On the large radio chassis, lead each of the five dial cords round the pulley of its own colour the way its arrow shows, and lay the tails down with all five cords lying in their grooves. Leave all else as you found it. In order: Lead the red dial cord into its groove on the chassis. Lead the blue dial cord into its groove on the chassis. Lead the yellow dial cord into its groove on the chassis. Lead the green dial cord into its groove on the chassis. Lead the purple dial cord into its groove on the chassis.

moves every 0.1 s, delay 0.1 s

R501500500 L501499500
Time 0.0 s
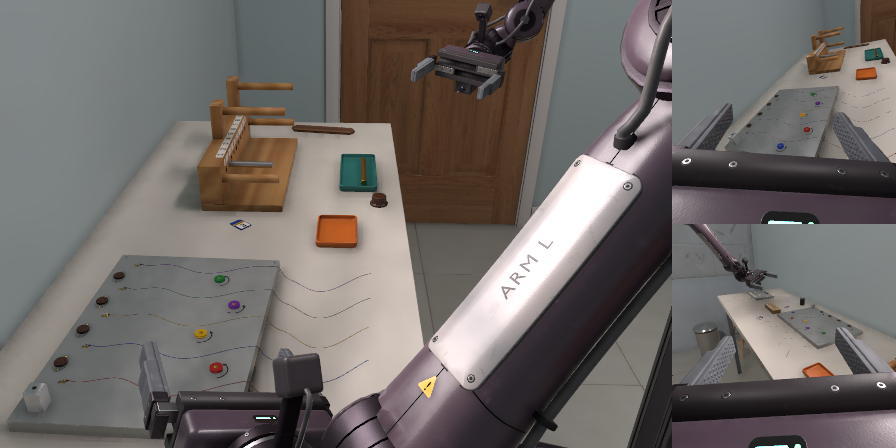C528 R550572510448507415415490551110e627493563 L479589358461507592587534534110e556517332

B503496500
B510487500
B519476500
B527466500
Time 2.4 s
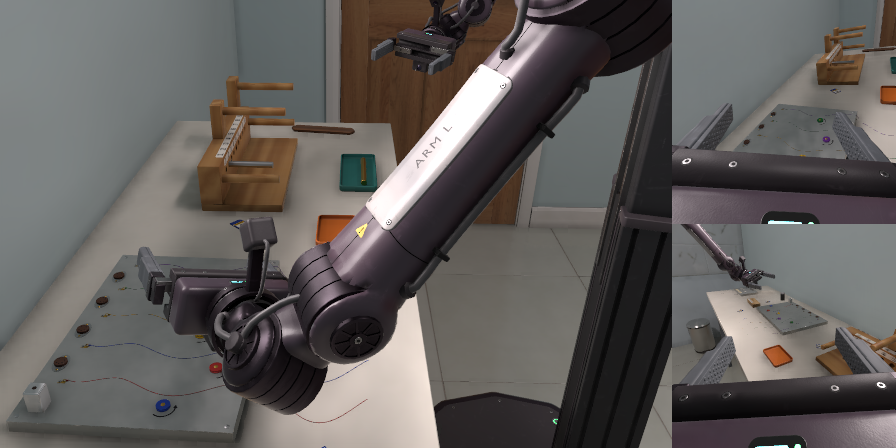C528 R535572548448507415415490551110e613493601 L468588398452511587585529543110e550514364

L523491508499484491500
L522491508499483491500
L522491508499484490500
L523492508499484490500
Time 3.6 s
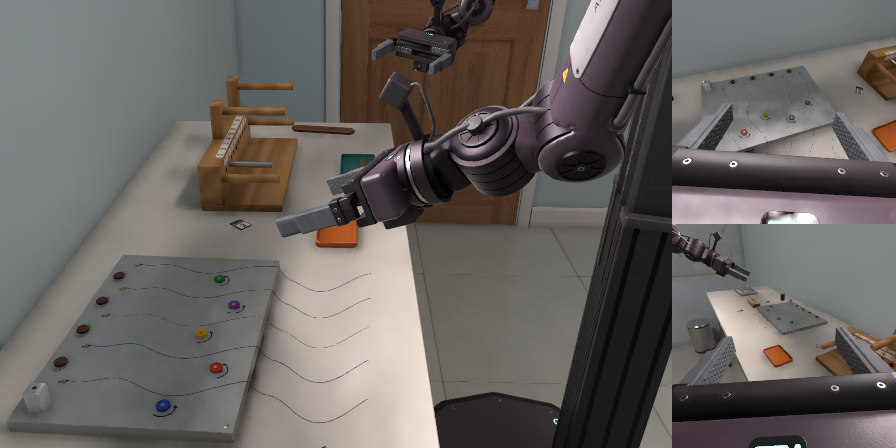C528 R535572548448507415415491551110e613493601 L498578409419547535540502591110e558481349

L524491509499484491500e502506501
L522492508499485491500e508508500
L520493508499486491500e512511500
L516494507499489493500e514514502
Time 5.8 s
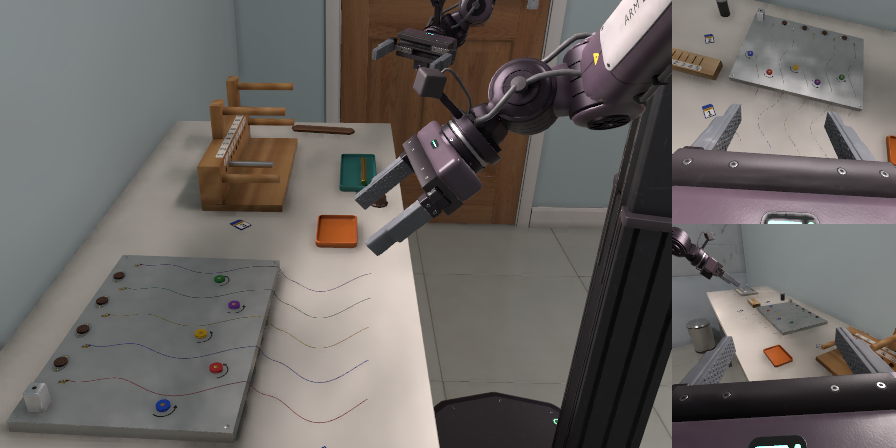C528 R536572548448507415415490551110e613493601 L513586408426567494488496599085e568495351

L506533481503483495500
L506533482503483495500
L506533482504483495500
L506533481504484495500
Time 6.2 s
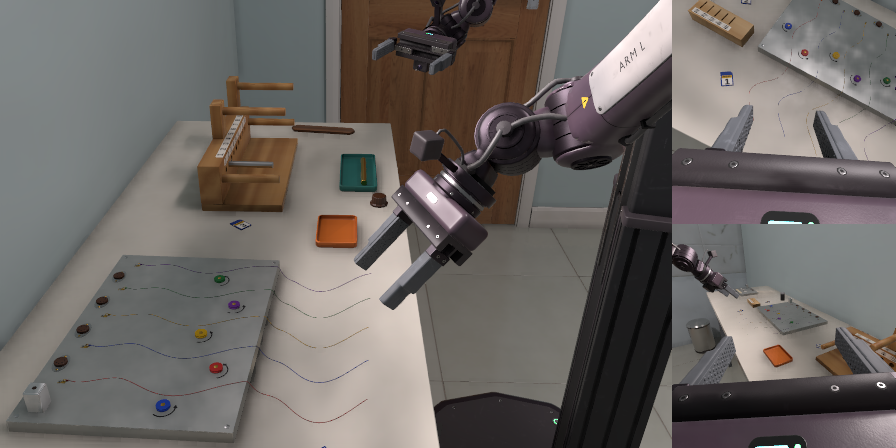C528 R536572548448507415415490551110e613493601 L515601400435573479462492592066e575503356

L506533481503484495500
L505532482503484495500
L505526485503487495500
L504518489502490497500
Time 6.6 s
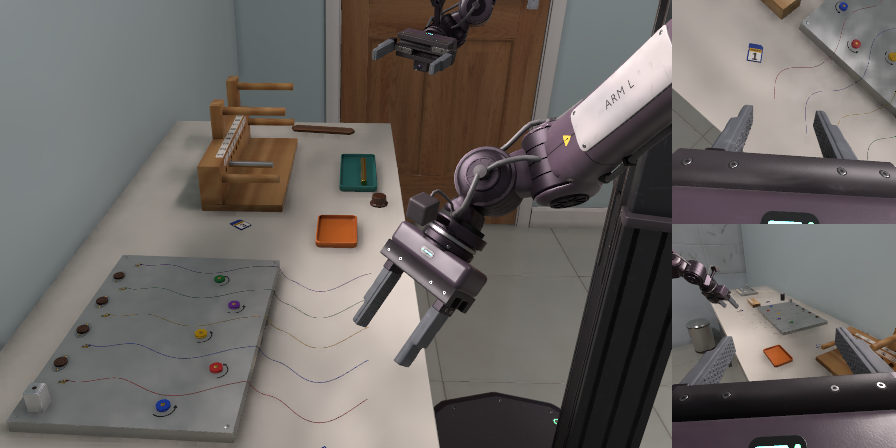C528 R536572548448507415415490551110e613493601 L517615392447578469440491580066e579510360

L502510495
L501503498501499499500
hold
L501499500500500500500
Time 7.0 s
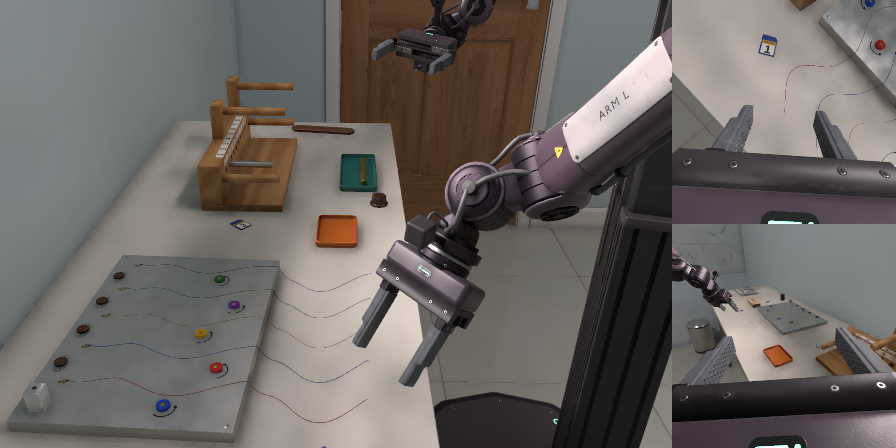C528 R536572548448507415415490551110e613493601 L517619390450580467435491576066e580512361

hold
L501500499
L500501499501500499460
L496503497504500495460
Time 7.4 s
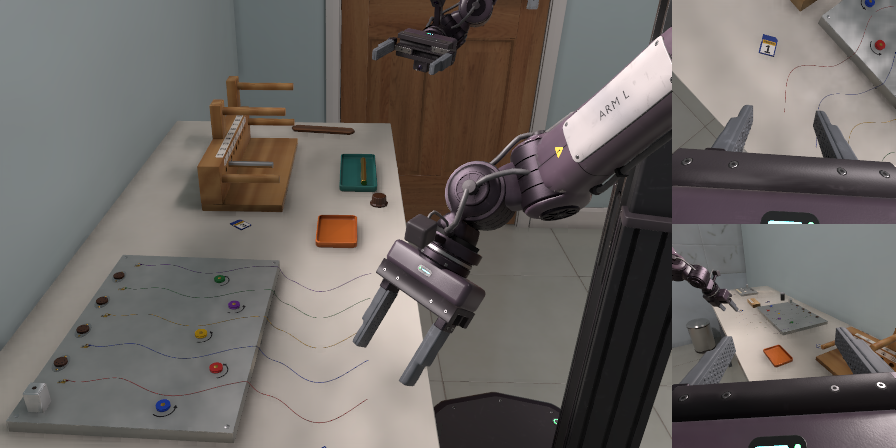C528 R536572548448507415415490551110e613493601 L518619390451580467435491575066e580512361

L492505495507501491460
L490507493508501488500
L490508493509501486460
L491509493510501485468
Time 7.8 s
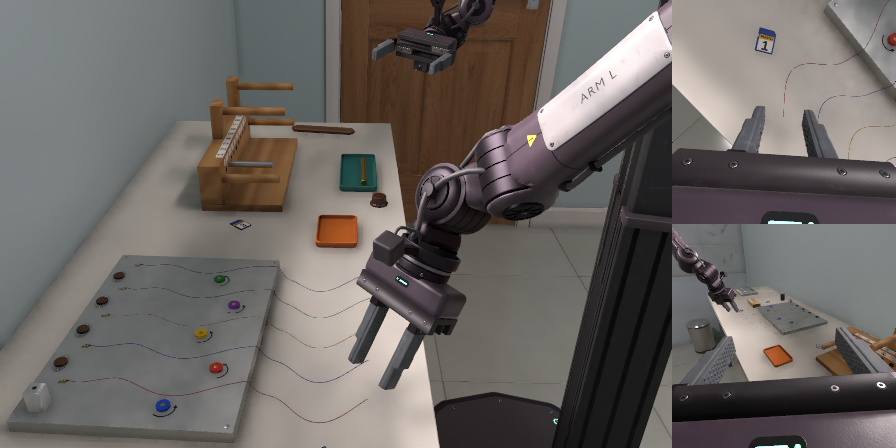C528 R535572548448507415415490551110e613493601 L514622388462589475435493575033e578507358

L493510493510501485500
L494512494510501485500
L495513495510501485500
L497513497509501485500
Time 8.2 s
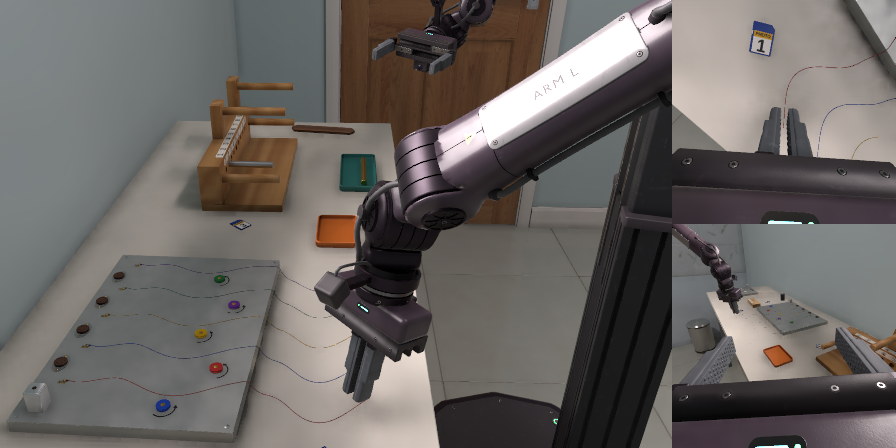C528 R536572548448507415415490551110e613493601 L510627385483598489435497576007e576510360

L498513498509501486500
L500510500506500491500
L501507501503500496500
L502504500
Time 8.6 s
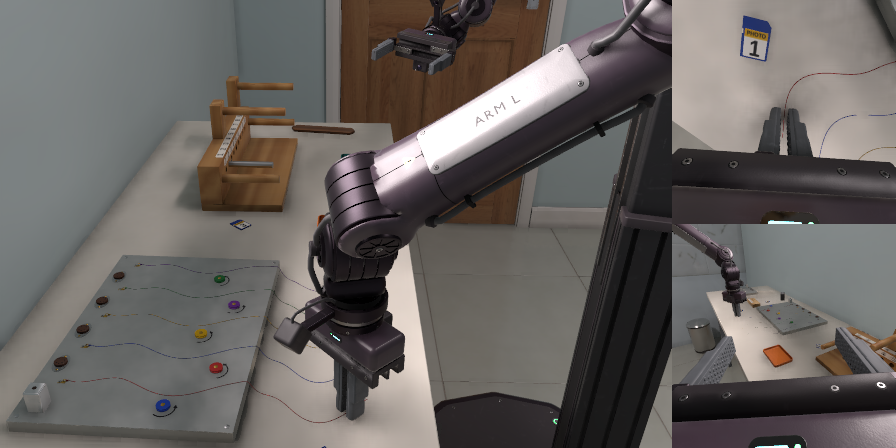C528 R535572548448507415415490551110e613493601 L509631384499600500435500576007e568517364

hold
hold
hold
L502502500500500500506
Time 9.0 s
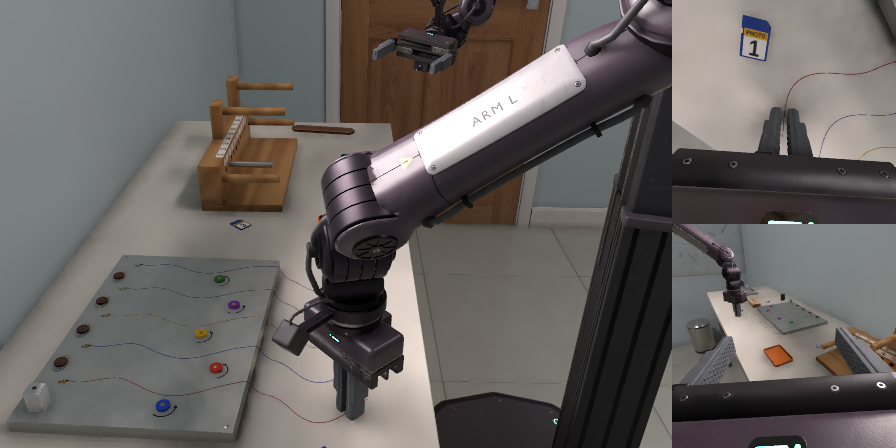C528 R536572548448507415415490551110e613493601 L509631384500600500435500576007e568518364

hold
L502501500
hold
hold
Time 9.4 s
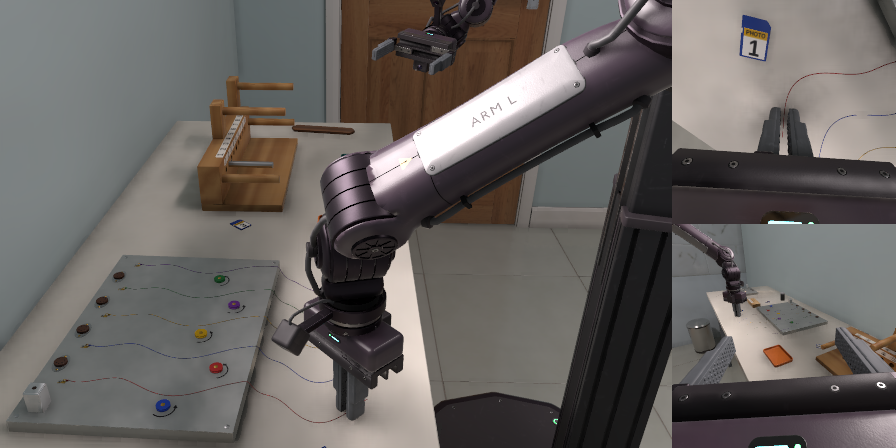C528 R535572548448507415415490551110e613493601 L509631385500600500435500576013e568518364

hold
hold
hold
L501501499500500500496
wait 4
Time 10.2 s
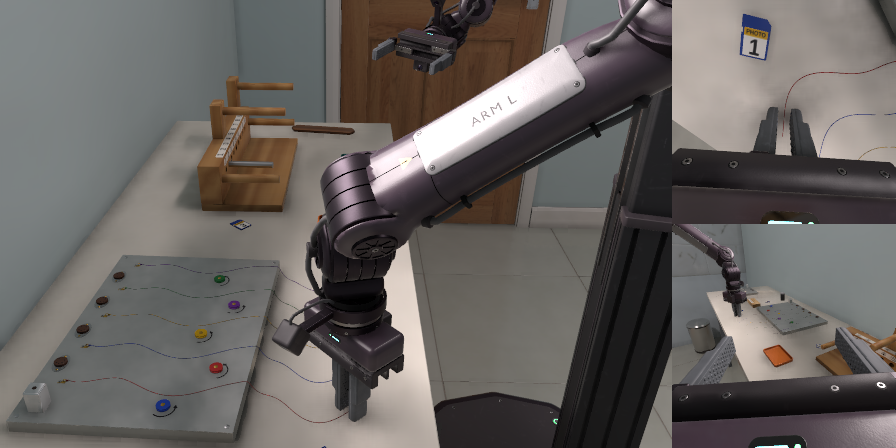C528 R536572548448507415415490551110e613493601 L509631384500600500435500576008e568518364

hold
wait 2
L501501500500500500497
hold
hold
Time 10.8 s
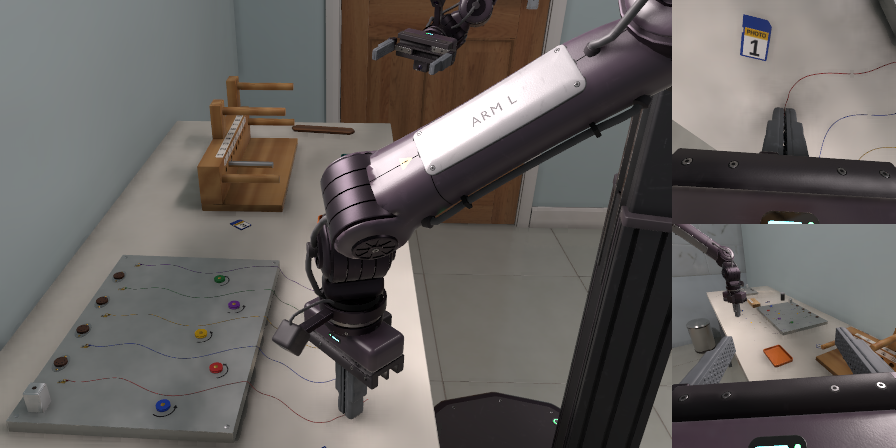C528 R536572548448507415415490551110e613493601 L509631384500600500434500576000e568518364

hold
hold
hold
L505495500500502501500
L510490501499504502500
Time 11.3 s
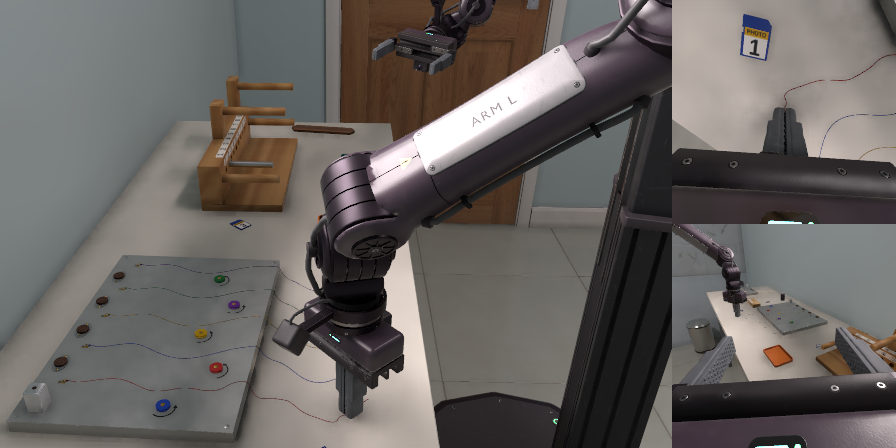C528 R536572548448507415415490551110e613493601 L509631385500600500435500576000e568518364

L517488507498506503500
L523491515498507504500e518487493
L524494520497508504500e517491496
L520496523497507504500
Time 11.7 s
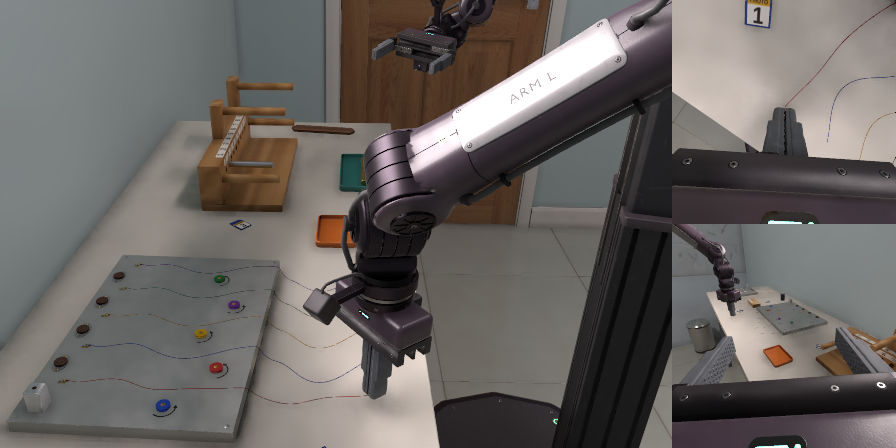C528 R536572548448507415415490551110e613493601 L517627389495600497442499582000e573512361

L511498521498506503500
L504500516499504502500
L501500509
hold
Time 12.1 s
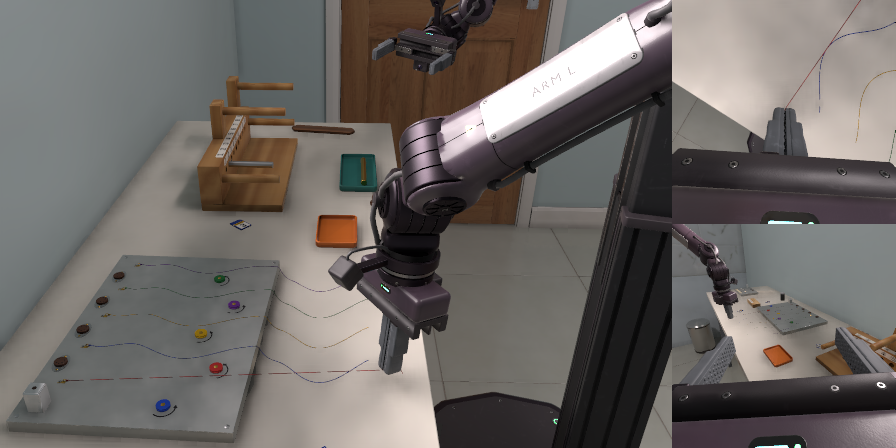C528 R535572548448507415415490551110e613493601 L521626397491599495449500586000e576511360

hold
hold
L502500500
L501500504
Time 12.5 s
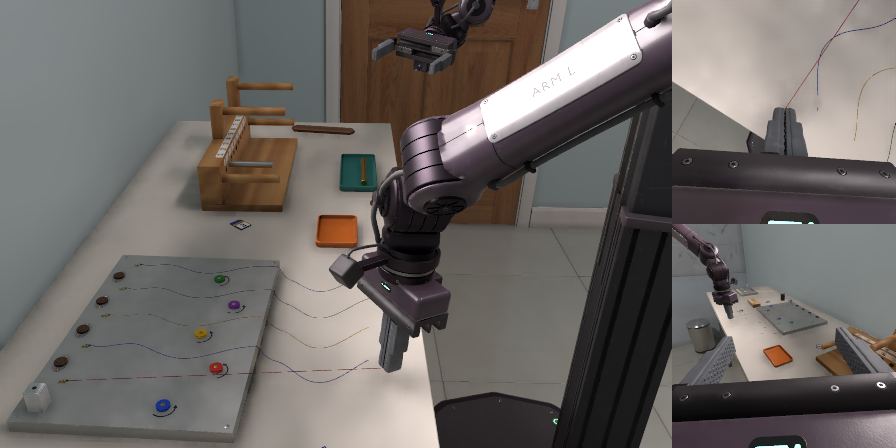C528 R536572548448507415415490551110e613493601 L521626398491599495449499586000e576511360

L501500508
L501499509501500500500
L501500510
L500500511501498500500
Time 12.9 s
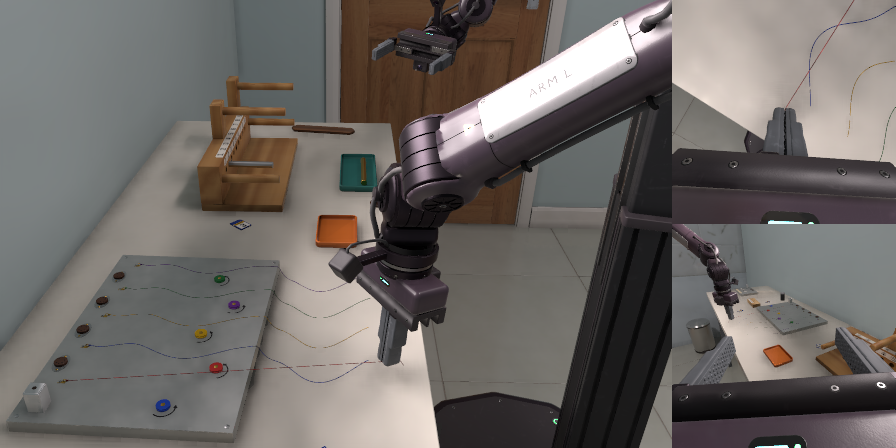C528 R535572548448507415415490551110e613493601 L520626401491599496449499586000e576512361

L499499511501496501500
L499499516501494501500
L497498523502492501500
L491494532503489503500
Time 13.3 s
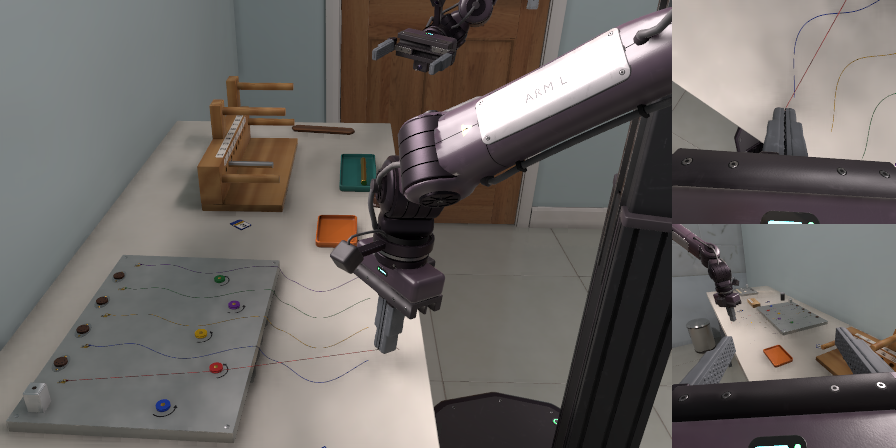C528 R536572548448507415415490551110e613493601 L520626408490599497443497582000e577516364

L486490539504486505500
L481489540505485508500e506517518
L478489536506486509500
L476491533507486510500
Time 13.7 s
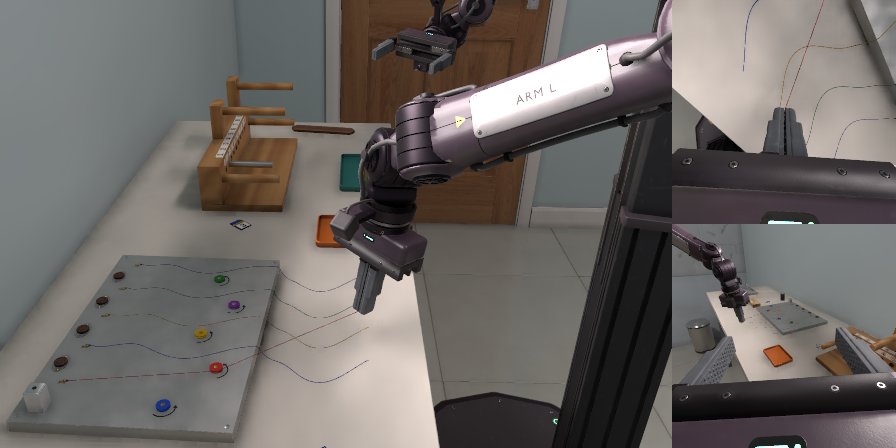C528 R535572548448507415415490551110e613493601 L512622424481598500428486568000e579523371

L474494529508486511500
L472497526509487511500
L470499524510487511500
L467499522510488511500
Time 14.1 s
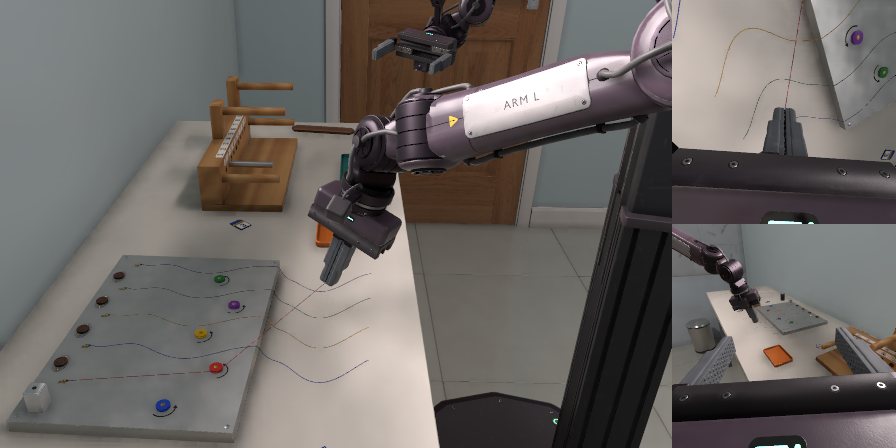C528 R536572548448507415415490551110e613493601 L500621436466594506419467549000e578528376

L464498519510488511500
L461498516510488511500e494515522
L458498513510488511500
L453498508510488510500
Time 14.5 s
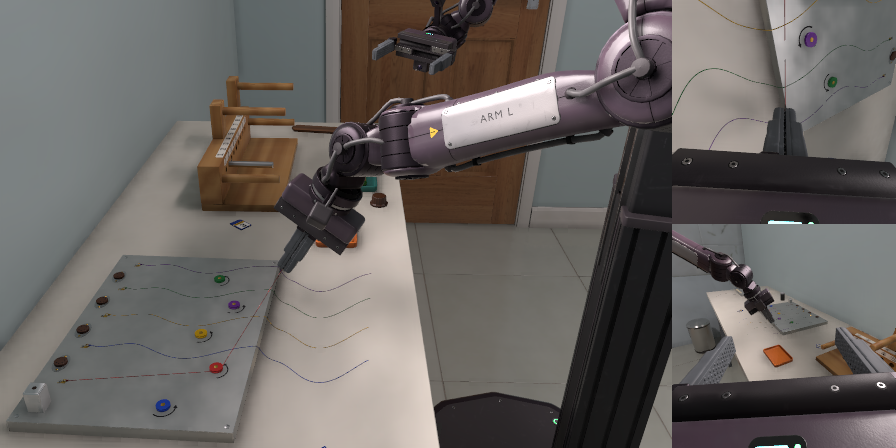C528 R536572548448507415415490551110e613493601 L484620445450586512419449528000e575534384

L449498503510487509500
L446498497509487506500
L446498491508487503500
L448498484507486502500
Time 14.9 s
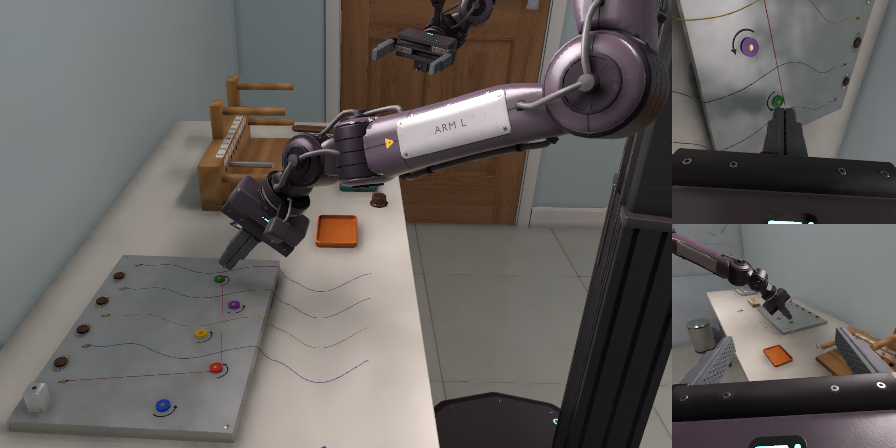C528 R536572548448507415415490551110e613493601 L461620445439578511422438504000e567540395

L451499478507485502500
L454498471506485502500
L458498466506486502500
L463498461506486502500
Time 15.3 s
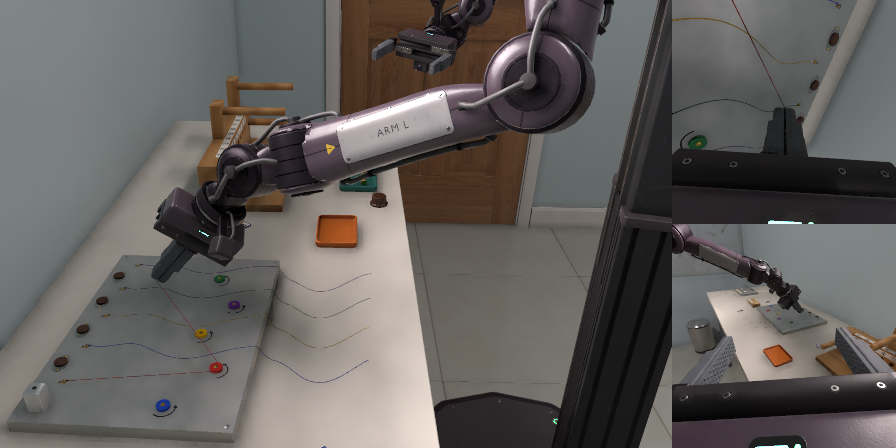C528 R536572548448507415415490551110e613493601 L439620435435576505425437481000e555542403

L468499456505485501500
L473499452505484501500
L479499450505484502500
L490501449505485502500
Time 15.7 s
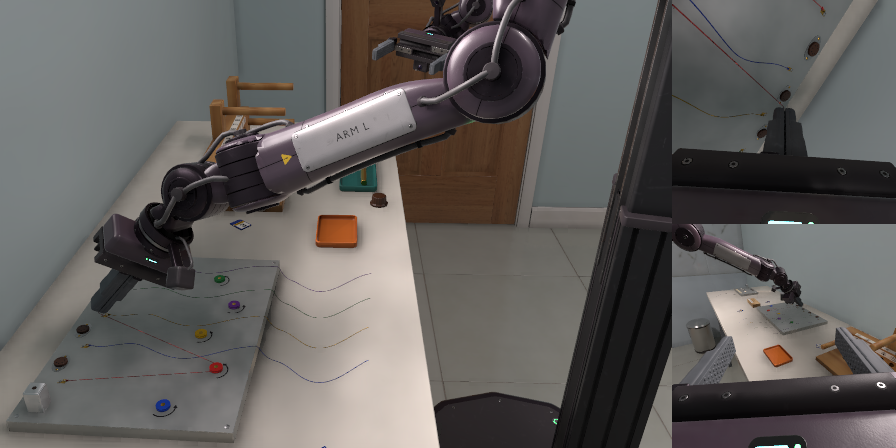C528 R536572548448507415415490551110e613492601 L426620415433574496433438458000e544540405

L500502450504485501500e496498499
L506502459503488500500
L508502473503492500500
L505501486502495501500
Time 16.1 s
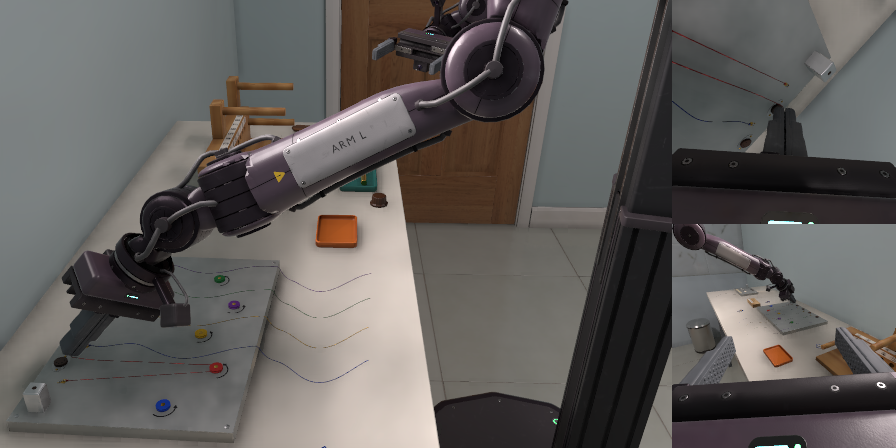C528 R536572548448507415415490551110e613492601 L425621396434574487444440443000e542539404

L502500495
hold
hold
L506497500499500500540
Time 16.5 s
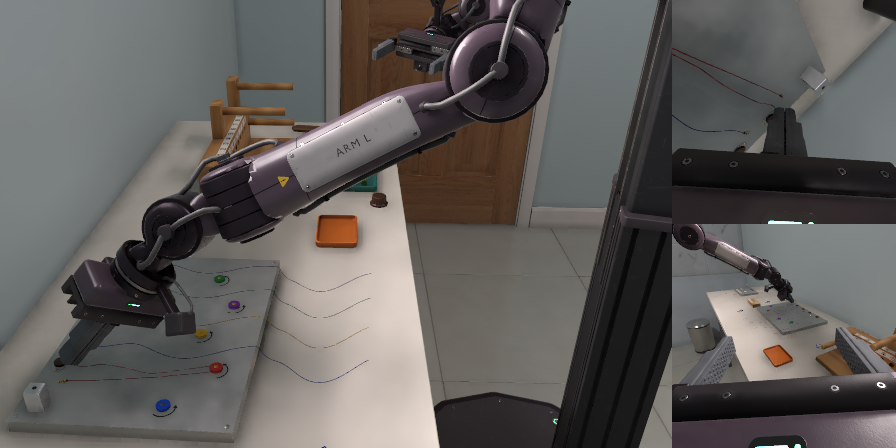C528 R536572548448507415415490551110e613492601 L426621394434574486446441440000e543539404

L511494500500500500540
L511495501500500500540
L507496500500500500540
L503498500500500500534
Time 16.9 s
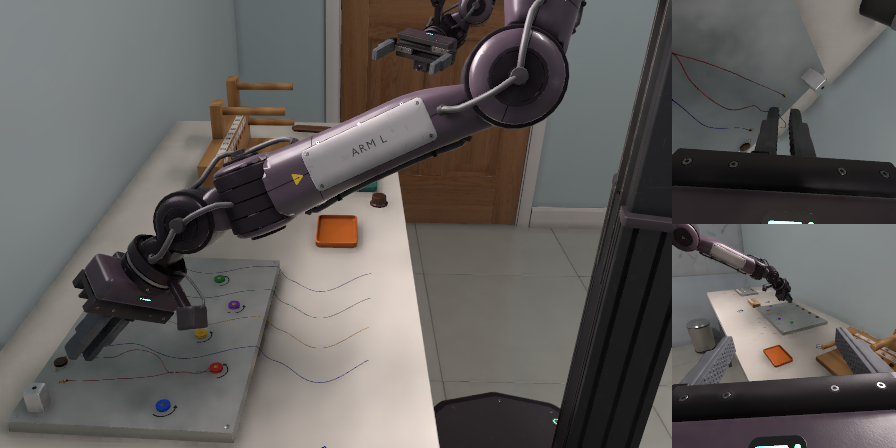C528 R536572548448507415415490551110e613492601 L429619395434574486446440441018e548540402

hold
hold
hold
hold
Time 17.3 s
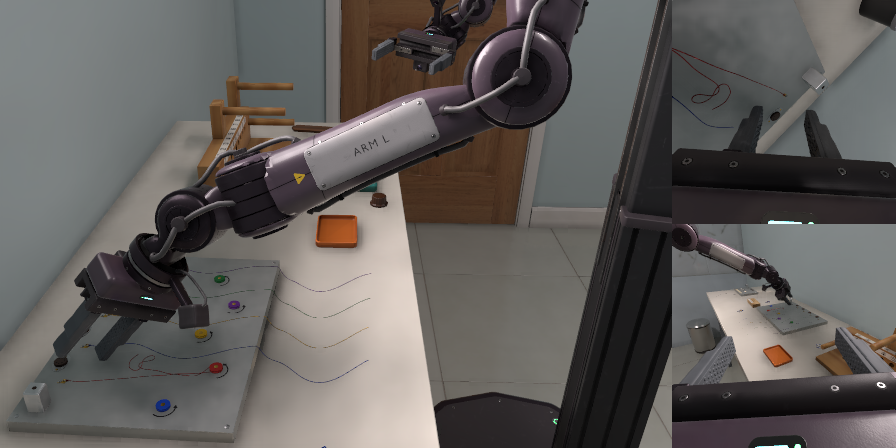C528 R535572548448507415415490551110e613493601 L430619395434574486446440441045e548540402

hold
L504493500496505499521
L507487501492511498500
L510486502490513498500
L513487504489514497500
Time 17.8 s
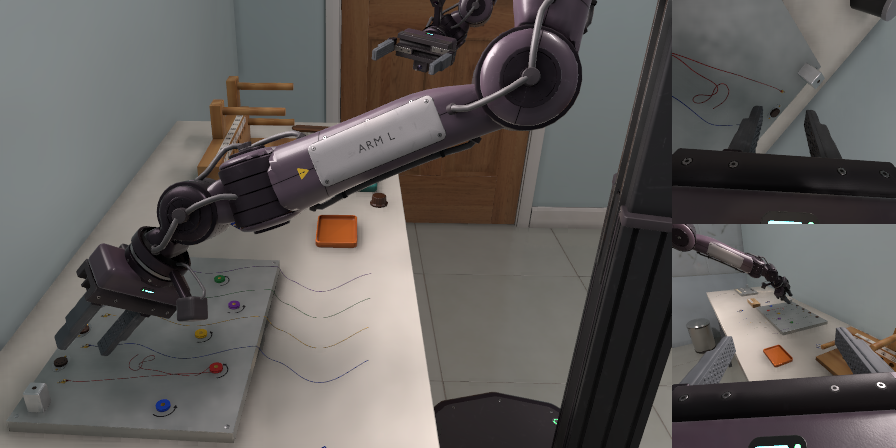C528 R535572548448507415415490551110e613492601 L431616395434574486441438449049e551540399

L515489504488514497500
L517491504488514498500
L518493505489514498500
L518494505489514497500
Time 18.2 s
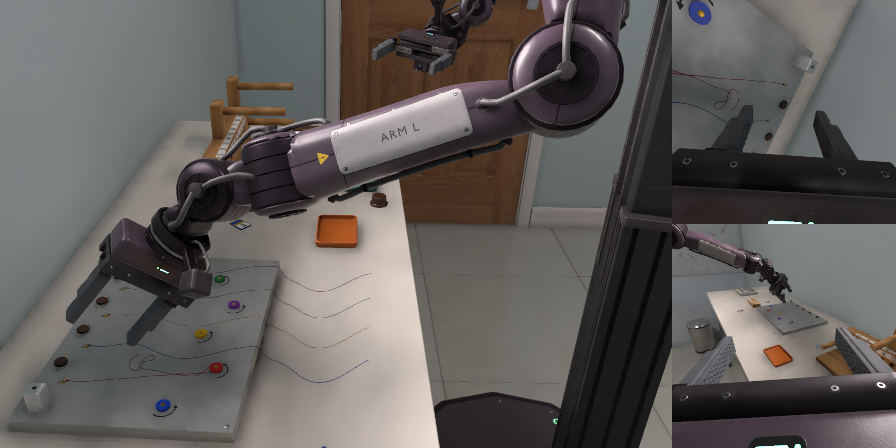C528 R536572548448507415415490551110e613493601 L437612397434574487430434474066e557538391

L519496505489514497500
L520497505489515498500
L520498504488515498500
L520499504488514497500
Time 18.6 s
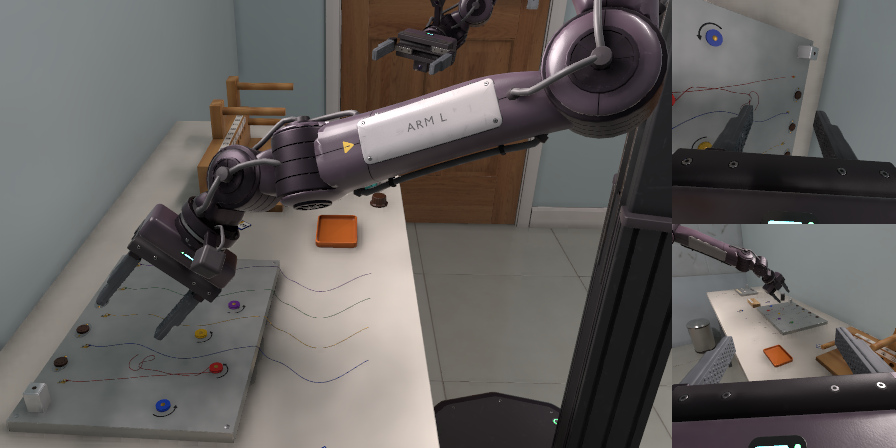C528 R536572548448507415415490551110e613493601 L446610400435575488425434502066e562534383

L520500504489514497500
L520501504489514497500
L520501505489514498500
L520501505489514498500
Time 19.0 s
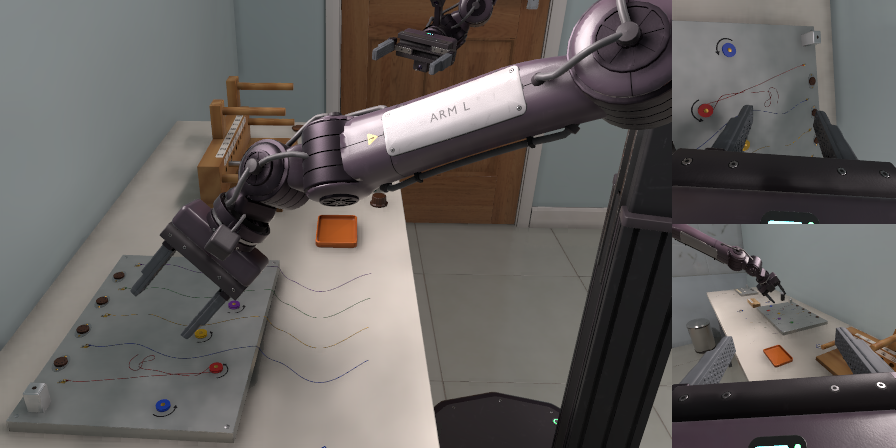C528 R536572548448507415415490551110e613493601 L454610402436576489425441530066e565529375

L520501504489514497500
L519501503488514497500
L519502503488514498500e501491491
L520503504489514498500
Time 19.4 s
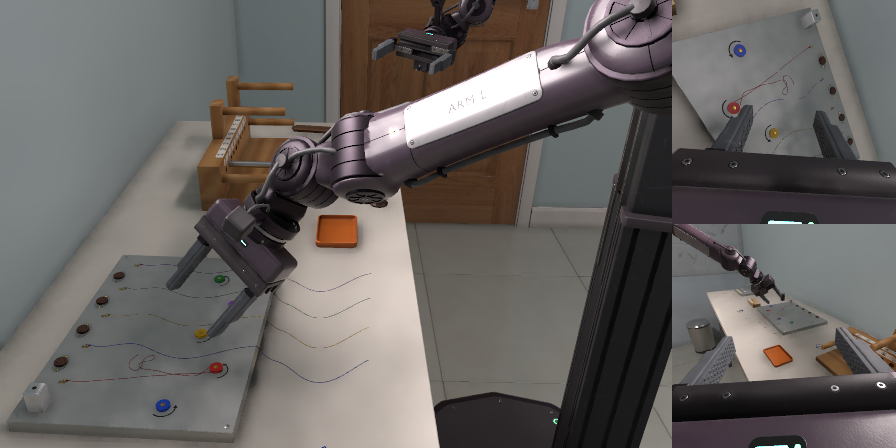C528 R536572548448507415415490551110e613493601 L463610404436576489432451555066e565523369

L520503504489514497500
L519502504488514497500
L519503504488514498500
L520503504489514498500
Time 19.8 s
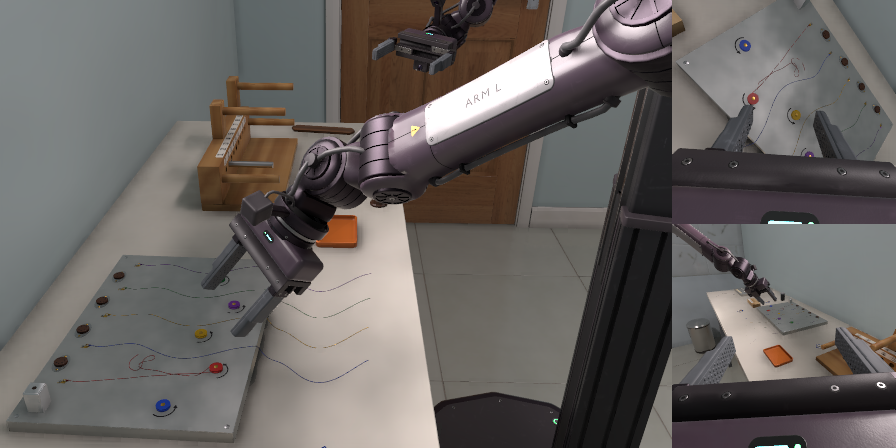C528 R536572548448507415415490551110e613493601 L471611406437577489445466576066e565519365

L520503503489514497500
L519503503489514497500
L519503503489514498500
L518503503489514498500
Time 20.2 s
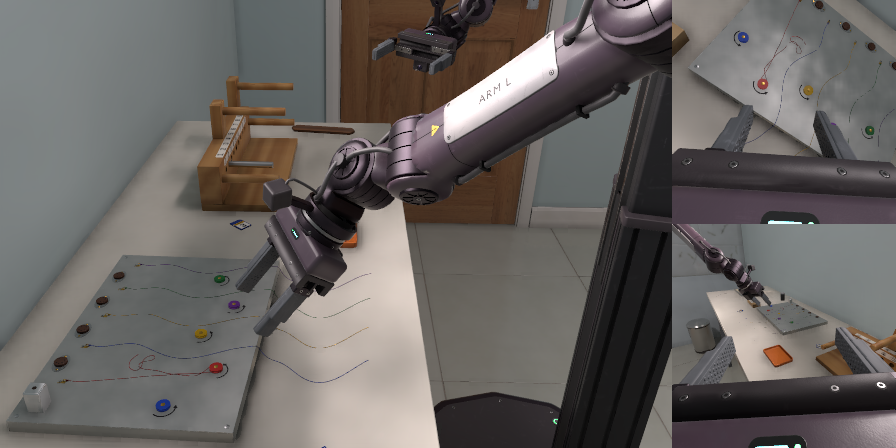C528 R536572548448507415415490551110e613493601 L480613407438578490463482591066e563515362

L517503504489513497500
L514503503491511498500
L509502501495506499500
hold
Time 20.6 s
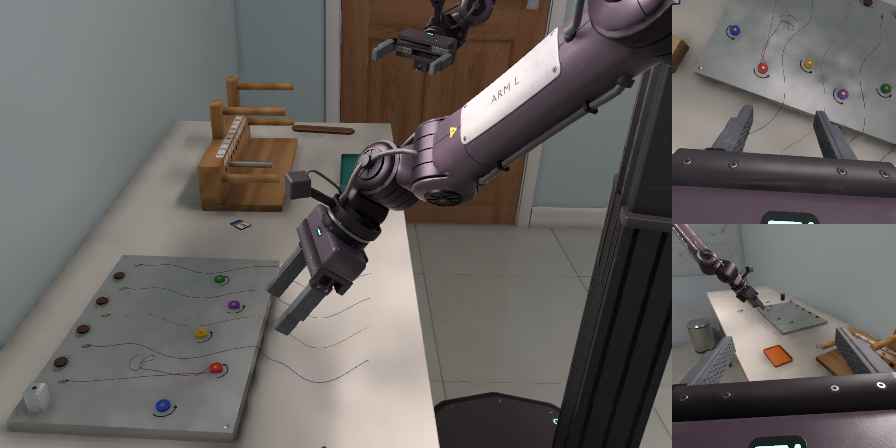C528 R536572548448507415415490551110e613493601 L487614409439578489481499598066e561513361

hold
L495502499502500494460
L490505498503500488460
L488506497503500485460
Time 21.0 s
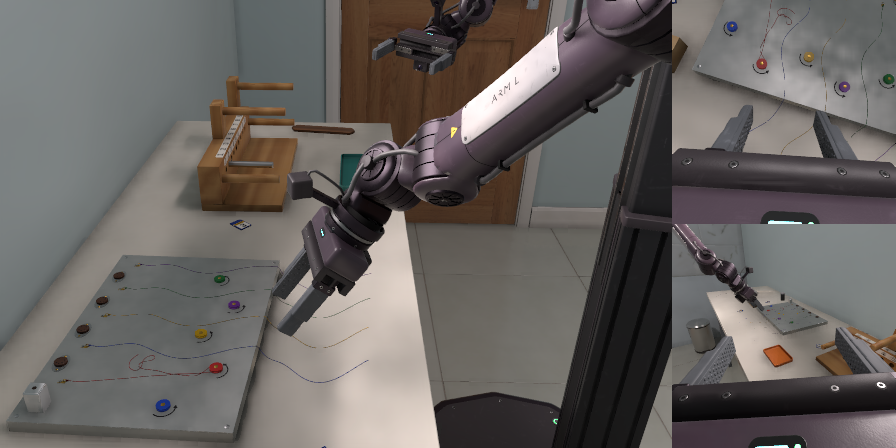C528 R536572548448507415415490551110e613493601 L487615409442581490483500599066e561513361

L488507497503500483500
L489508497503500482460
L490509497503500482467
L492510498503500482500
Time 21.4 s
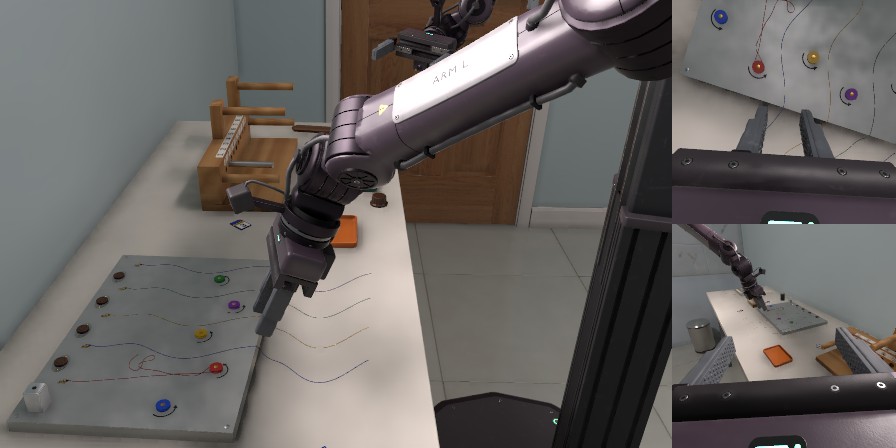C528 R535572548448507415415490551110e613493601 L481619408463593494483500598028e557516364

L493511499503500482500
L495513499503500482500e475521529
L497512499503500483500
L500510500502501488500
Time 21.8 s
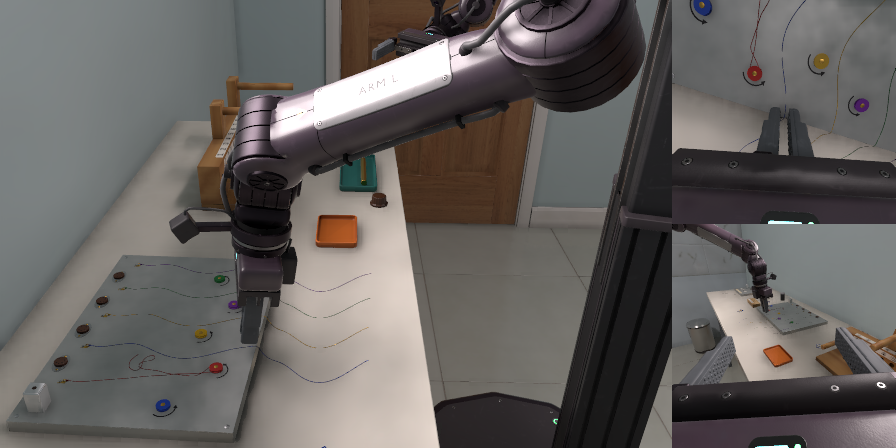C528 R536572548448507415415490551110e613493601 L477624407488599498482500598008e547525374

L500507500501501494500
L502505500
hold
hold
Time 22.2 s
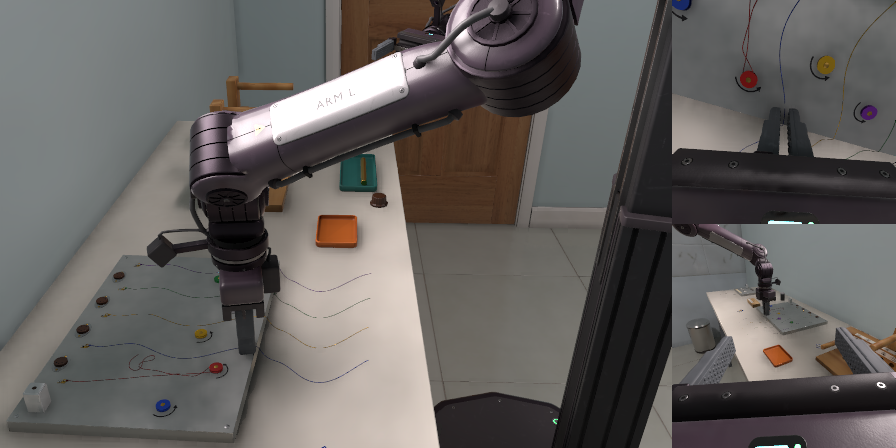C528 R535572548448507415415490551110e613492601 L476627407500600500483500599008e541527380

hold
L501501499500500500497
hold
hold
hold
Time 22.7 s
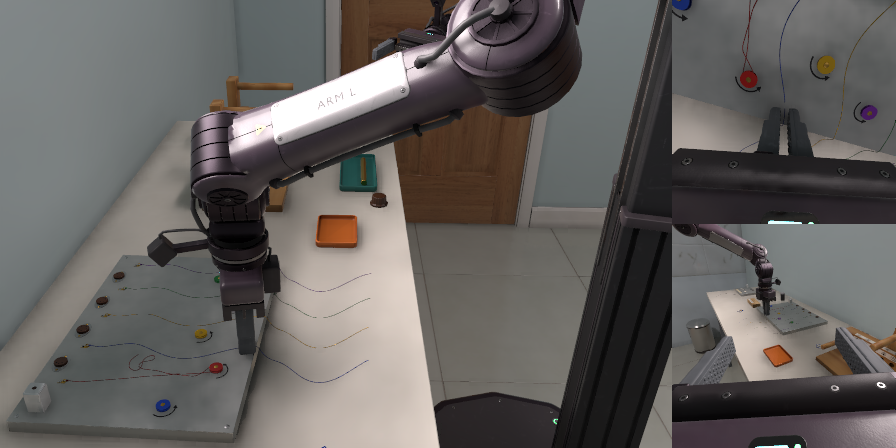C528 R536572548448507415415490551110e613493601 L476627407500600500483500599004e541527381

hold
hold
L504492499500502500500
L508483497500505500500
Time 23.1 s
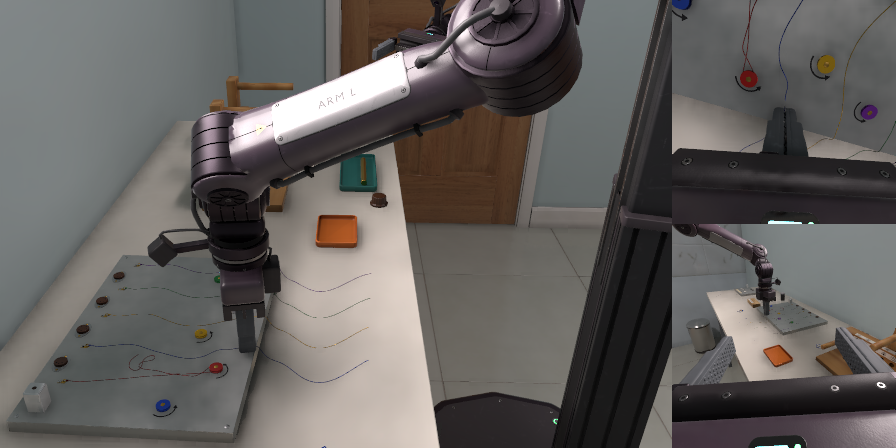C528 R536572548448507415415490551110e613493601 L477627407500600500483500599001e541527381

L508480486500508501500
L507483475500510501500
L502490468500510500500
L496497464500510500500
